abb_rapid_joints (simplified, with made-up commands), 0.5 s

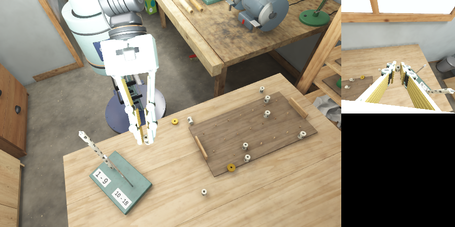R joints -10 34 132 37 -29 -13, 796 30 328, 64 -19 -75, -30 -96 -1, 16. Torso joints 240. Camera 1100 46 805, -57 12 -81, 36 93 -12
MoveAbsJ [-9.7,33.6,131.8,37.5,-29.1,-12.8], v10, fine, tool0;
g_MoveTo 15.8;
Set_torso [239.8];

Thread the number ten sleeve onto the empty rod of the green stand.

MoveAbsJ [-0.8,29.8,131.4,36.6,-25.1,-16.7], v300, fine, tool0;
g_MoveTo 0.0;
